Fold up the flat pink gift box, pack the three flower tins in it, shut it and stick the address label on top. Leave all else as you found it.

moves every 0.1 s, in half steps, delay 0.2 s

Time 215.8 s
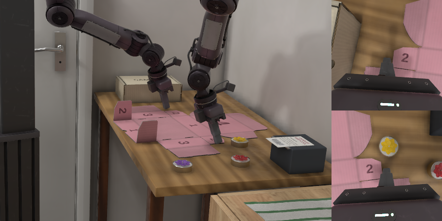C517 R554645654534594505538491408000e540526596 L514645745527594522543509410000e420556711

R494500508 L503502488
R494500508 L505502484
R496494506502500502500 L505496486496502498500
R498484504504498502500 L503486488
R496472508508498502500 L505474486494504498500
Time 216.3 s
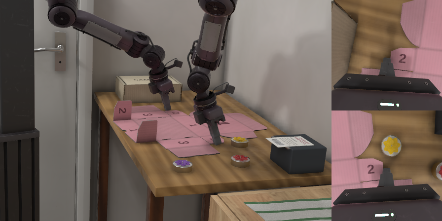C517 R554646656534594507538493408000e539527597 L515646743528594521543507410000e421556711

R494466510510496504500 L505468484490504496500
R489462517516494507500 L507464478484506493500
R487460523520492509500 L509462474480508491500
R485464529522492509500 L512464469479508489500
R487470527520494509500 L510472468482508491500
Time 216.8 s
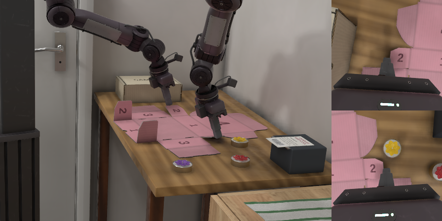C517 R554640657531594514541500409000e543522591 L516640742531594513541499409000e419556711

R496488504508498504500 L500492492494504498500
R509510476494502498500 L487512521506498504500
R514530465488504493500 L482530533512496507500
R510542468488506493500 L485542529512496505500
R503544480490504496500 L489544513510496504500
